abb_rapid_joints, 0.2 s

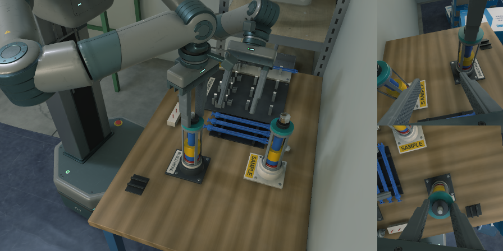R joints 86 40 -78 94 -93 100 64, 646 -244 209, 0 0 -100, -19 -98 1, 42. L joints 53 -4 -25 75 54 -93 140, 715 -122 184, 10 -69 -72, -99 -14 0, 78. Torso joints 738. Camera 939 -780 787, -35 61 -71, 87 50 1
T_ROB_R: MoveAbsJ [85.7,39.8,-78.0,93.7,-93.0,99.6,64.4], vmax, fine, tool0;
T_ROB_R: g_MoveTo 41.7;
T_ROB_L: MoveAbsJ [53.3,-4.0,-24.6,75.4,54.1,-92.9,139.9], vmax, fine, tool0;
T_ROB_L: g_MoveTo 77.9;
Set_torso [738.2];

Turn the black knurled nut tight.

T_ROB_R: MoveAbsJ [85.9,39.9,-78.3,93.9,-92.9,99.4,32.1], vmax, fine, tool0;
